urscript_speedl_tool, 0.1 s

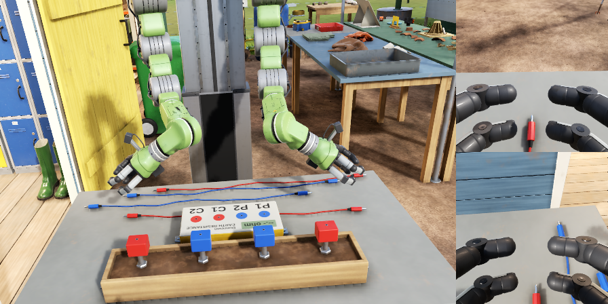R -346 527 955, -82 57 3, 3 -1 100, 26, tips 18 -21 131, 18 21 131, -18 21 131, -18 -21 131. L 321 523 938, 83 56 0, 0 0 -100, 26, tips 18 21 131, 18 -21 130, -18 -21 130, -18 21 130. Base. Camera 651, -3 43 90, 100 6 0

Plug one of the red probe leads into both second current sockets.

speedl(in_tool([-0.083, 0.000, 0.030, 0.00, 0.00, 0.00]), a=5) # right
rq_move(202) # right
set_thumb([0.000, 0.000, 0.000]) # right
set_index([0.000, 0.000, 0.000]) # right
set_middle([0.000, 0.000, 0.000]) # right
set_ring([0.000, 0.000, 0.000]) # right
speedl(in_tool([-0.055, 0.006, 0.075, 0.00, 0.00, 0.00]), a=5) # left
rq_move(203) # left
set_thumb([0.000, 0.000, 0.000]) # left
set_index([0.000, 0.000, 0.000]) # left
set_middle([0.000, 0.000, 0.000]) # left
set_ring([0.000, 0.000, 0.000]) # left
set_base([0.000, 0.000, 0.00])
